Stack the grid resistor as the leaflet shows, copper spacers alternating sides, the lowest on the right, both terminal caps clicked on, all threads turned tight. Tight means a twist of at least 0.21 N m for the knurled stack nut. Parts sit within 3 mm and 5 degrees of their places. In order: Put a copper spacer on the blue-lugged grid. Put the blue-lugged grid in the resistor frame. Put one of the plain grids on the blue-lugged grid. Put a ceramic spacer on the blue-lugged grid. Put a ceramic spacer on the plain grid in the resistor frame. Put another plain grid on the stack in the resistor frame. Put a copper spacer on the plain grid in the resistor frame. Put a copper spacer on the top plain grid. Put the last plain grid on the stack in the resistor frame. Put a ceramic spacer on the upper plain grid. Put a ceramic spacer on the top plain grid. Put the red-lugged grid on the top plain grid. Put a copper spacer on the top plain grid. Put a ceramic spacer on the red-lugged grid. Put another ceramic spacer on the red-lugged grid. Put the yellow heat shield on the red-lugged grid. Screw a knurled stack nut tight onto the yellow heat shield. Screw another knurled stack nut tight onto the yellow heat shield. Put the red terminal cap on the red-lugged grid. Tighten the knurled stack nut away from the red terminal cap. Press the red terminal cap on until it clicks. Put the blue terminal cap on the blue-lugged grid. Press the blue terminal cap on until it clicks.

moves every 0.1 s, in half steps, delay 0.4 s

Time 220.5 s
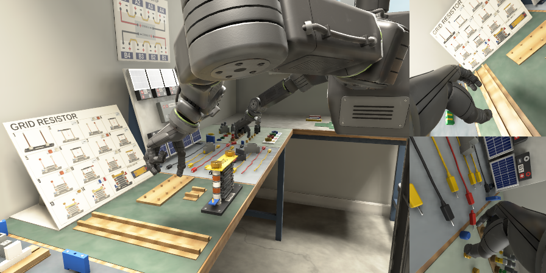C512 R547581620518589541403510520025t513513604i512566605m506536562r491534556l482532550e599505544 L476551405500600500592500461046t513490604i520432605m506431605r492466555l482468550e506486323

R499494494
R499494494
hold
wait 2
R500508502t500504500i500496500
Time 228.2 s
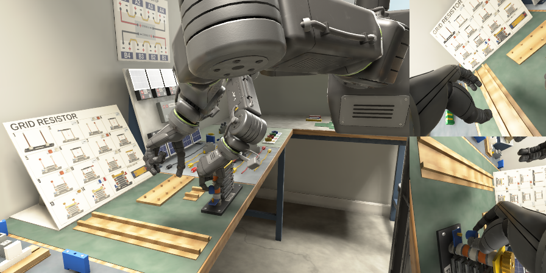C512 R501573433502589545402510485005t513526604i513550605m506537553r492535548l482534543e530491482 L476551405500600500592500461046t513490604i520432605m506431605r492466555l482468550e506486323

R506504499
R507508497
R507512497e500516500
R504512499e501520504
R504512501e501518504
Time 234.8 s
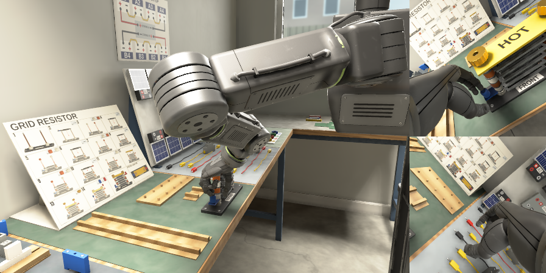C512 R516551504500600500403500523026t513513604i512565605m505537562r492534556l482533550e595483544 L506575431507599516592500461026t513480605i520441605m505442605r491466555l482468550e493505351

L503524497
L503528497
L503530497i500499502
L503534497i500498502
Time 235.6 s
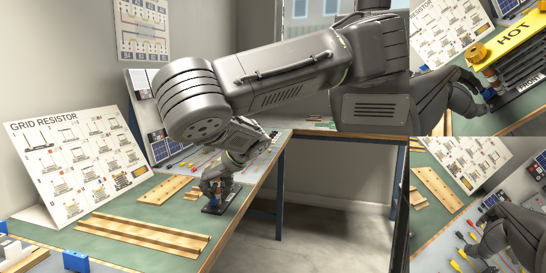C512 R516551504500600500403500523026t513513604i512565605m505537562r492534556l482533550e595483544 L505577431505598517592503461025t513480605i520444604m505442605r491466555l482468550e494507350

Li501493502
Li501493501
L498502500t500501500i501491501m500498500
L491492502t500507500i500484500m500493500
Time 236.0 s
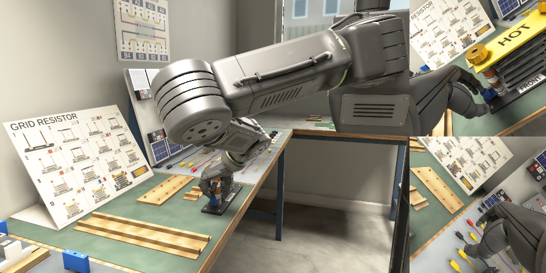C512 R516551504500600500403500523026t513513604i512565605m505537562r492534556l482533550e595483544 L505577431504598518592503461024t513480605i520445606m505442605r491466555l482468550e494508350

L483478502i500482500
L471460494498500500500i500491499e499462487
L458446479496500501500i500502499e502446470
L442438455491500504500i500506500e510434443
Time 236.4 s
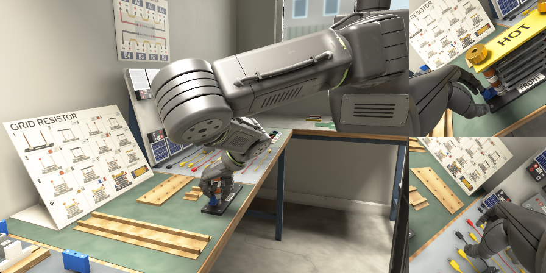C512 R516551504500600500403500523026t513513604i512565605m505537562r492534556l482533550e595483544 L505577431504598518592503461027t513481605i520442606m505440605r491466555l482468550e494508350

L431434432489500506500i500505500e525432424
L424432418487500505500e536432412
L421432413484500507500
L423434414484498507500
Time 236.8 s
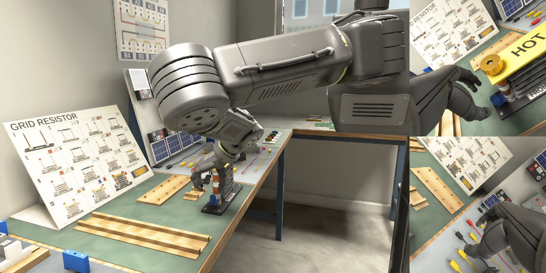C512 R516551505500600500403500523026t513513604i512565605m505537562r492534556l482533550e595483544 L501572430505599516592502461042t513487605i520429606m505435605r491466555l482468550e494503348

L427438421485498505500
L441448434489500504500
L457462452491500504500
L475478472
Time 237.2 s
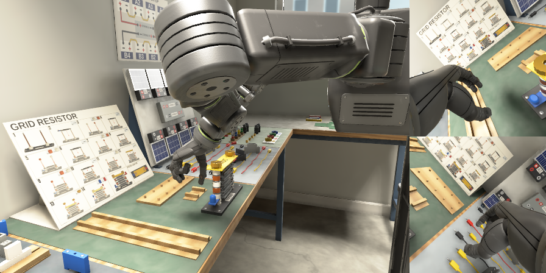C512 R516551504500600500403500523026t513513604i512565605m505537562r492534556l482533550e595483544 L487560417501600508592502461040t513487605i520434606m505435605r491466555l482468550e498492334

hold
L497496495
hold
hold
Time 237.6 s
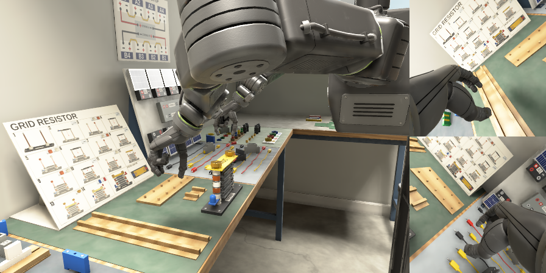C512 R516551504500600500403500523026t513513604i512565605m505537562r492534556l482533550e595483544 L478552407499600503592502461040t513487605i520434606m505435605r491466555l482468550e506487324

hold
hold
hold
hold
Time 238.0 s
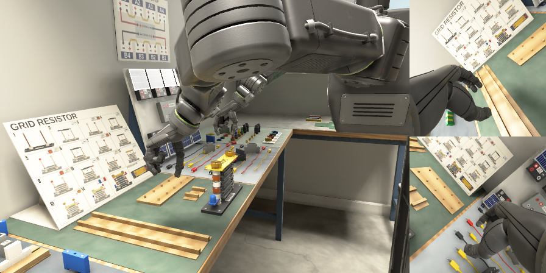C512 R516551504500600500403500523026t513513604i512565605m505537562r492534556l482533550e595483544 L476551405498600501592502461040t513487605i520434606m505435605r491466555l482468550e507487322

hold
hold
hold
hold
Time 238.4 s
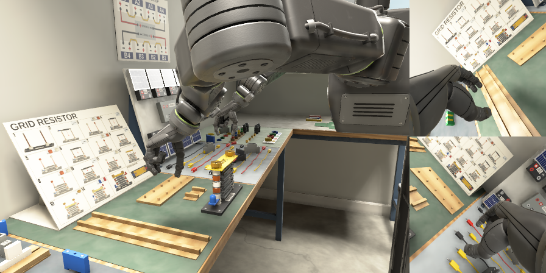C512 R516551504500600500403500523026t513513604i512565605m505537562r492534556l482533550e595483544 L476551405498600501592502461040t513487605i520434606m505435605r491466555l482468550e507487322

hold
hold
hold
hold
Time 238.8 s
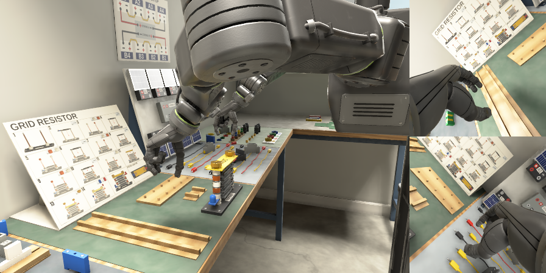C512 R516551504500600500403500523026t513513604i512565605m505537562r492534556l482533550e595483544 L476551405498600501592502461040t513487605i520434606m505435605r491466555l482468550e507487322

done
